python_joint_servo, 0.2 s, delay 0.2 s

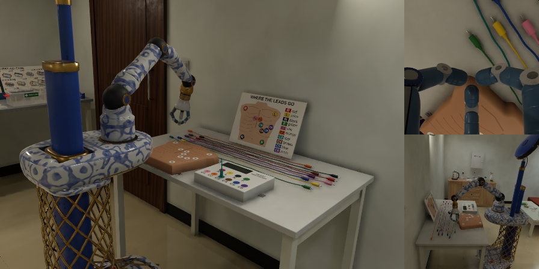R joints -16 49 -2 80 19 54 74, 574 190 121, -9 21 -97, 31 -92 -23, 12, tips 0 -14 132, 12 7 133, -12 7 133. Torso joints 591. Base. Camera -717 -1221 614, 70 66 -28, 69 -72 3
arm.servo_j([-0.274, 0.862, -0.039, 1.395, 0.323, 0.942, 1.297])
arm.gripper.move(0.012)
arm.move_thumb(0.000, -0.014, 0.132)
arm.move_index(0.012, 0.007, 0.133)
arm.move_middle(-0.012, 0.007, 0.133)
torso.move(0.591)
base.move(0.000, 0.000, 0.000)

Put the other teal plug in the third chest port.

arm.servo_j([-0.393, 1.022, -0.092, 1.243, 0.446, 0.827, 1.662])
